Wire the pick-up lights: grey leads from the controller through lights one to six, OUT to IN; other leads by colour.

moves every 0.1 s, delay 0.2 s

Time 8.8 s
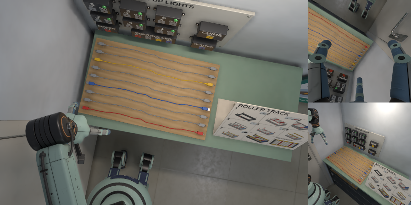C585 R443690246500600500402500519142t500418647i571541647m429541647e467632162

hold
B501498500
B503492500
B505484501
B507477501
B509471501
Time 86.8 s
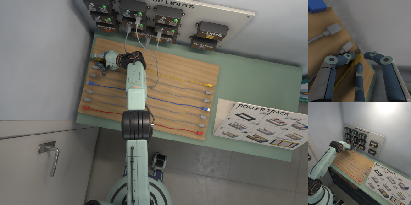C585 R433782329418554520494458591026t500479647i518511647m481510647e488695247

R500503502t500501500i499500500m501499500
Rt500506497i492496496m508494495
Rt500511493i485492490m516489489
R500501501t500515491i481489486m521486485
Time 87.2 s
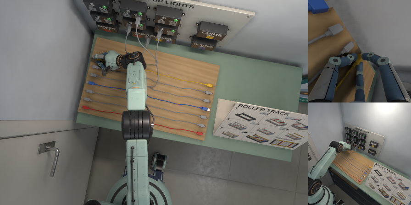C585 R433783329418554520494458591014t500486647i513507647m486510648e488695247

R502495500i486492490m518485487
R505488498t500512494i493496496m515486489
R507481492t500510496i498499500m512487492
R507479484
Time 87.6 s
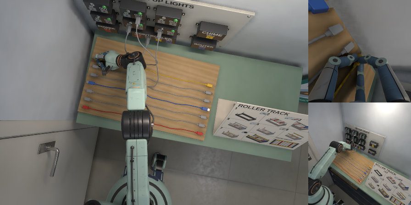C585 R433783329419554520494458591004t500487645i503502640m489510646e488695247

R503482471500501500500m512486491
R499487459500503500500t500511494m512486491
R496491452500503500500
R495493448499502499500t500513493i496499498m514485489
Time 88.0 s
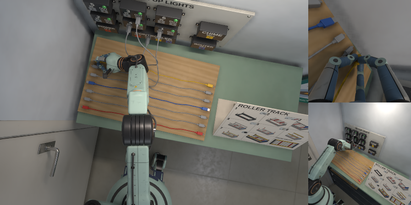C585 R436775322419554521495458591005t500487646i503502641m488510646e489683242

R495493447499502499500t500514492i494498497m516483488
R494492447499502500500t500516491i492497495m518482486
R494493447499502500500i493497496
R495493448500503500500m518481486
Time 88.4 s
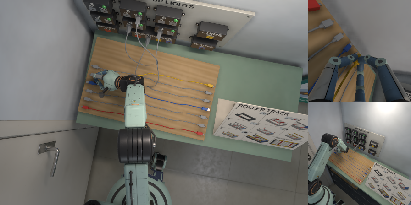C585 R434771300420555525500458591004t500487646i503502641m488509646e488666232

R500491448500503500500
R506489451499504500500t500514492i495498497m515482487
R518487462498508501500t500516491i494497496m517481486
R529485476497512503500
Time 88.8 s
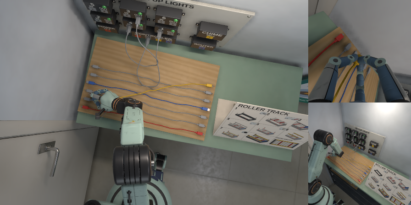C585 R433767277422554530504457590004t500487646i502501641m488509646e487654220

R538483492496514503500m517480485
R544483503496516503500i494498497m517480486
R547483510497516504500
R548484512497515504500
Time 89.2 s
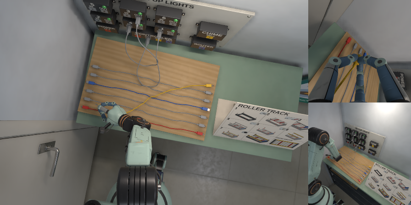C585 R442761266425554539518460590004t500487646i502501641m488508646e492645208

R547485513497514503500
R548486514498514503500t499516491i495499498
R548490514498515503500
R549493515498515504500
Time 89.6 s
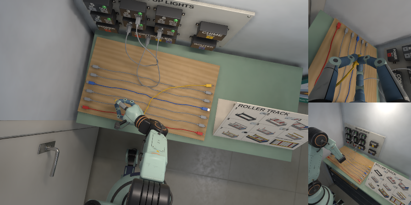C585 R466753272434552554543467584004t500487646i502501641m487508646e498642200

R549498516499516504500
R549503517499517504500
R547509518498517504500t499517490i496500498m517480485
R545513519499517504500
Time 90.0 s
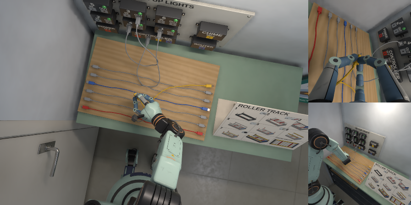C585 R487750278445550566563473573004t500487646i502501641m487508646e503642199

R542514523499517505500
R538513529499517505500t499516490i497500498m517479485
R529511538500517504500
R520509545500517504500
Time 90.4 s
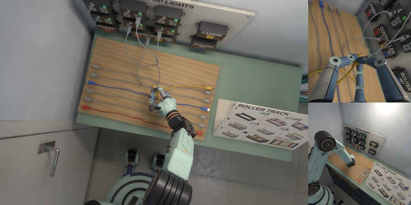C585 R508754288459548577581480555004t500487646i502502641m487508646e510647205

R513507550500517504500t499516491i498500499
R507505551500516504500
R498503551501516505500
R488502548501516505500
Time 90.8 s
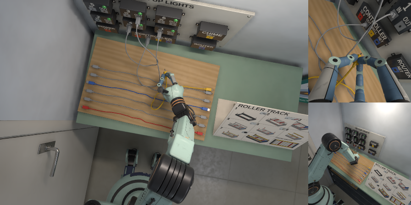C585 R519758306476547585593486534004t500487646i502502641m487508646e512654214

R479501541501515504500t499516491i499500500
R474501533501513503500t500516492i491494494m521488487
R476501524501509502500
R481500519500507502500
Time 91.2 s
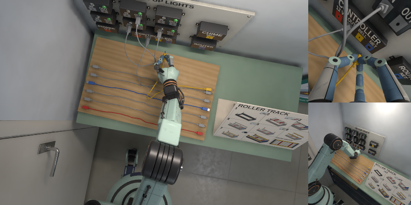C585 R517759325491545589599492514004t500487646i502502641m487508646e506659223

R490500510500504501500t500514493i494495495m517488489
R496500503t500511494i496497497m514489491
hold
hold
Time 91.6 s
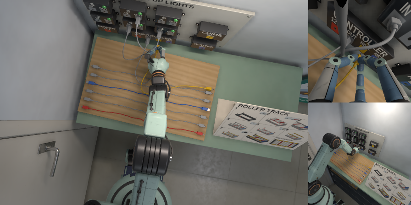C585 R509759335501544590600495501004t500487646i502502641m489509646e500662227

hold
hold
hold
hold
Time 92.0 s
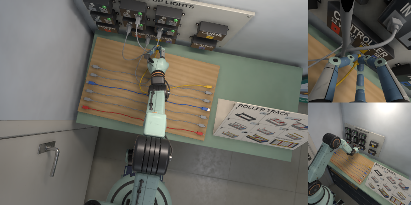C585 R509760335502544590600495501004t500487646i502502641m489510646e500662227

R499499504
R499498508
R500498507
R500499505
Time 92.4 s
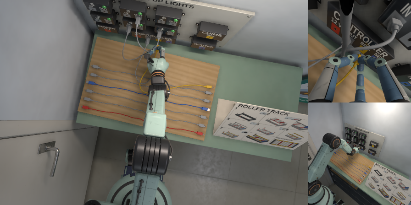C585 R509759336502544590600495501004t500487646i502502641m489510646e499662227

R500500503
R500500503
hold
hold
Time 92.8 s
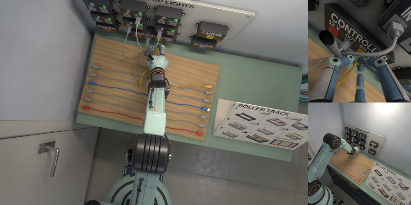C585 R508759338502544590600495501004t500487646i502502641m489510646e499663228

hold
hold
R501500502500499500500
R502500504500498500500
R502500505t500513494i495496497m515488491
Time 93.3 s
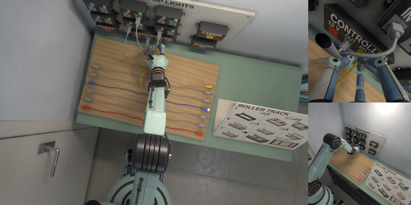C585 R509759339502544590600495501004t500487646i502502641m489510646e499663228

R502501505t500514493i493495495m517487489
R501501506t500516492i492494494m519486487
R501501507t500517491i491494493m520486486
R501502507
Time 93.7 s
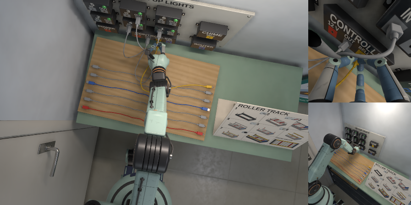C585 R509759339500544590600495503004t500487646i502502641m488509646e500664228

R501501506
R502502508
R502502508
hold
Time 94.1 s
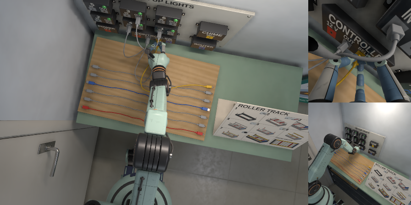C585 R509759340500544590600495503003t500487646i501502640m489509646e500664229

R501501507
hold
hold
hold
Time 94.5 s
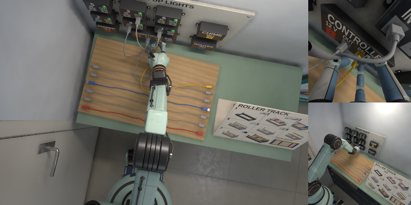C585 R509759341500544590600495503003t500487646i500501639m489509646e500665229

R500501503
R500500501
R500500501
R500500501
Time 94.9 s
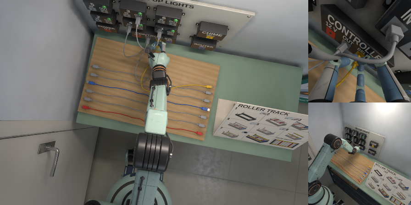C585 R509759341500544590600495503003t500487646i500501639m489510646e500664229

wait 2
Rt500514492i494496496m517486488
Rt500505497i503501502m508492495
Rt500495500i514507506m497498500
Rt500492501i518509507m493501501
Rt500492501i516509506m491501501
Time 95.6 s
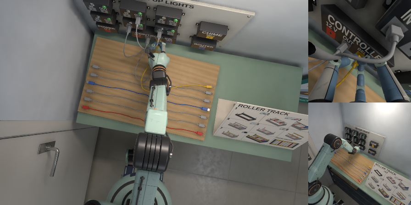C585 R509759341500544590600495503003t500487646i501501640m489510646e500664229

Rt500494501i509505503m492501501
Rt500496500m497500500
Ri501501500
Rm501500500
